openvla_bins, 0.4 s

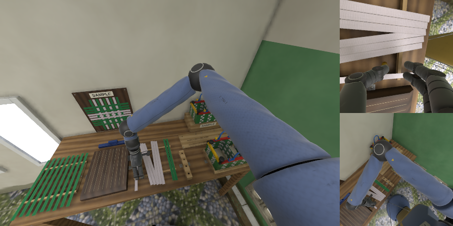R -196 388 747, 6 89 45, 21 43 -88, 36, tips 0 -30 177, 15 29 178, -15 28 178. Base. Camera 830, 0 -76 -65

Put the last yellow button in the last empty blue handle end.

128 131 131 128 128 128 61 128 128 128 128 128 128 128 128 128 128 128 128
